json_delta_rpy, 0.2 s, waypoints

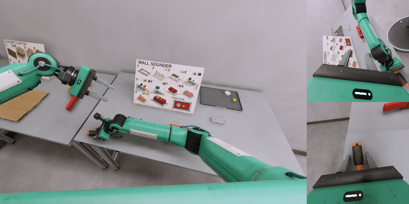R 480 314 21, 9 77 -64, 99 -12 0, 46. L 498 168 325, 1 -77 -64, -51 55 -66, 46. Base. Head -2 49. Camera 133 0 679, 66 -3 -75, -4 -100 0

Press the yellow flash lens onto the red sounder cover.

{"right": {"position": {"x": 0.6, "y": 0.1, "z": 17.3}}, "left": {"position": {"x": 0.2, "y": 0.1, "z": -0.1}}, "base": {"forward": 0.0, "left": 0.1, "turn_left": 0.0}, "head": {"pan": -0.1, "tilt": 0.0}}
